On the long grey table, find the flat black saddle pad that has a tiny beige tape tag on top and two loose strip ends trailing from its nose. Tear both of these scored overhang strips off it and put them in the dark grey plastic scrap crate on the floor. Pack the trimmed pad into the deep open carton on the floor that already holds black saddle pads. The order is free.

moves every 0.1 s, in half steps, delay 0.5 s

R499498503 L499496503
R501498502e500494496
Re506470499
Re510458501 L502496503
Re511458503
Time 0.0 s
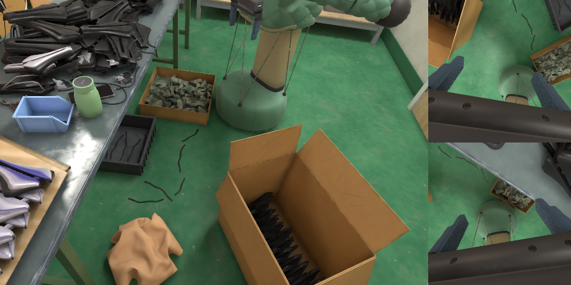C547 R452629637500600500438500579110e420593758 L536628512500600500438500579110e661592509

Re512458500
Re513456502
Re513456499
Re513456499
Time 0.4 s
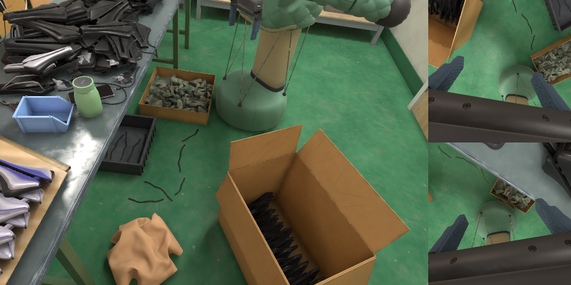C547 R453629637500600500438500579110e422587759 L536628512500600500438500579110e661592509

Re515456498
Re516456495
Re518454494
Re513464495
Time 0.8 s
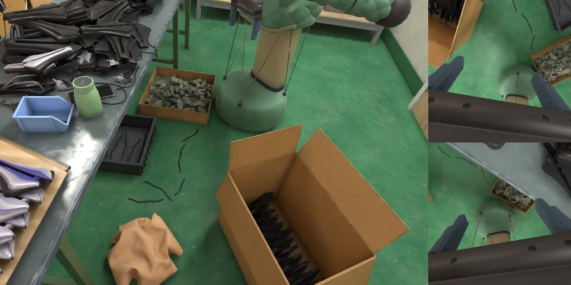C547 R453629637500600500438500579110e425577760 L536628512500600500438500579110e661592509

hold
hold
hold
R488492479495502507460 L478510522496504509460
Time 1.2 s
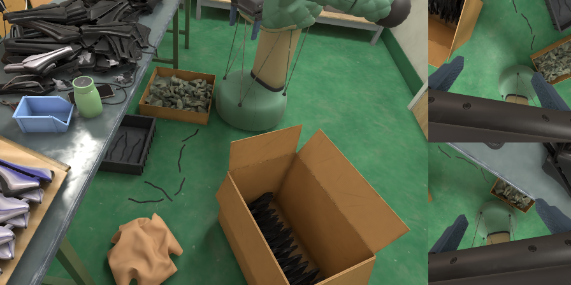C547 R453629637500600500438500579110e429567761 L536628512500600500438500579110e661592509

R476486451490506515460 L452522542495508519460
R468482429487510521460e500474437 L434532557493512527460
R462480418485510525460e504468431 L426536564491512533460
R458476411482510529474e505470425 L421538571492512535475
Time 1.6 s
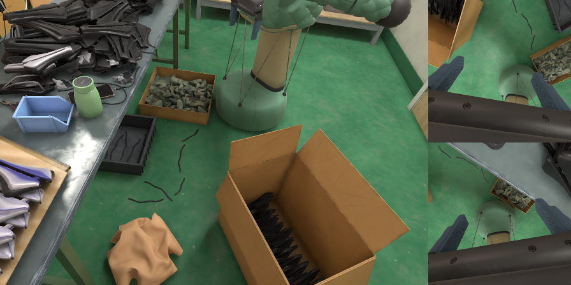C547 R452629637500600500438500579110e430565761 L536628512500600500438500579110e661592509

R459476410482512529500e506474423 L420536577492514537500
R457476410482512529500e507476420 L420534581492514537500
R457476410482512529500e508478422 L423530582491514536500
R461478416480510530500e510480425 L425528585491514536500
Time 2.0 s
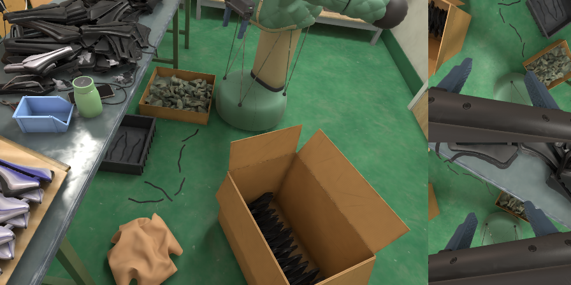C547 R446626623486599493443498582070e431559751 L523634523482598496445493583067e658594507

R464482431482510529500e510484434 L431524589492516537500
R474486455482512529500 L434520594492516537500
R487494482483510526500 L438518596492514535500e437518488
R498502504485508522500 L440514600492514535500e429518490
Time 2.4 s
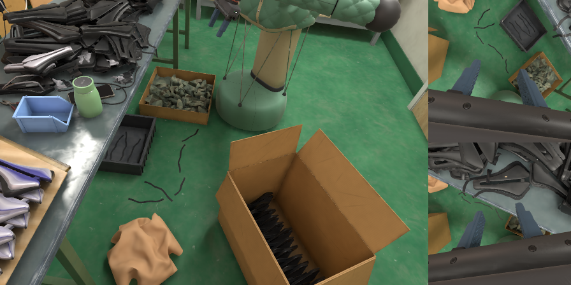C547 R436622603465592483451497587051e433553736 L507642539457590493456486589060e651596505

R500504516488508519500 L446510598491514533500e431524489
R504502514 L469504562496508521500
L489498525
hold
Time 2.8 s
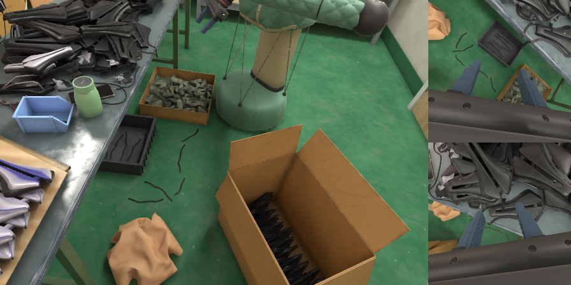C547 R431620593446581477459498591051e435549727 L493648558435576494470482593060e640599503

L503498501
hold
L499498503498500501500
R500496504
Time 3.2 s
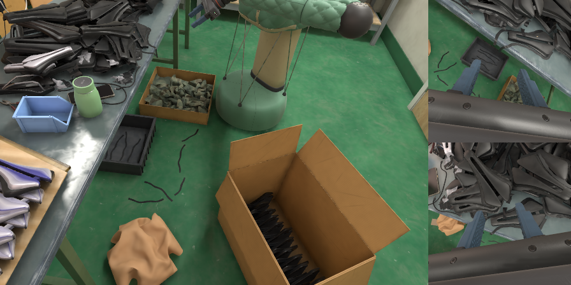C547 R431621594438574475462500592051e436548728 L486649571424565496478481596060e631602502

R500496507
hold
hold
hold
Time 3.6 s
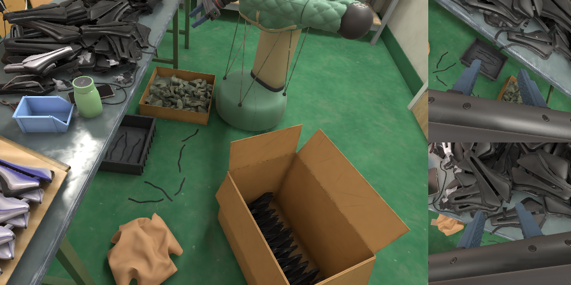C547 R431621595438575475462500592051e436548728 L486650571424565496478481596060e631602502

hold
R501504502 L499504503
R501514502e497520490 L499514503e495520499
R499526503e498534492 L499526503e495532499
